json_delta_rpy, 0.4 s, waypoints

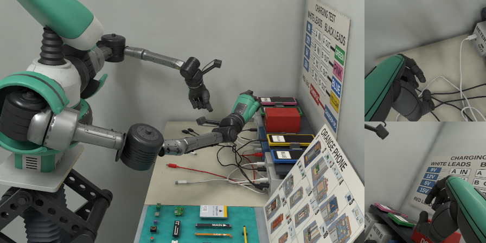R 615 300 188, 39 83 -39, 27 31 91, 7, tips 17 31 106, 18 63 107, 6 43 74, -10 40 66, -21 39 60. L 477 462 107, 39 -16 -91, 15 -96 23, 7, tips 18 -31 106, 18 -62 108, 7 -44 75, -10 -40 66, -21 -39 60. Base. Camera 503 -1185 714, -8 93 -36, 100 8 -2

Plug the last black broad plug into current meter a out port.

{"right": {"position": {"x": 0.3, "y": -0.1, "z": 0.0}, "rotation": {"roll": 0.0, "pitch": 0.0, "yaw": -0.1}, "index": {"index_x": -0.4, "index_y": -0.6, "index_z": 0.2}, "middle": {"middle_x": -0.1, "middle_y": 0.1, "middle_z": 0.7}, "ring": {"ring_x": -0.1, "ring_y": -0.6, "ring_z": -0.4}, "little": {"little_x": 0.2, "little_y": 0.0, "little_z": 0.0}}, "left": {"position": {"x": -13.2, "y": -18.6, "z": 4.9}, "rotation": {"roll": -2.4, "pitch": -1.2, "yaw": 0.4}, "thumb": {"thumb_x": 0.1, "thumb_y": 0.5, "thumb_z": 0.2}, "index": {"index_x": 0.0, "index_y": 0.2, "index_z": 0.0}, "middle": {"middle_x": -0.4, "middle_y": 0.7, "middle_z": -0.7}, "ring": {"ring_x": -0.1, "ring_y": 0.0, "ring_z": -0.3}, "little": {"little_x": 0.3, "little_y": 0.0, "little_z": 0.0}}, "base": {"forward": 0.2, "left": 0.0, "turn_left": 0.0}}
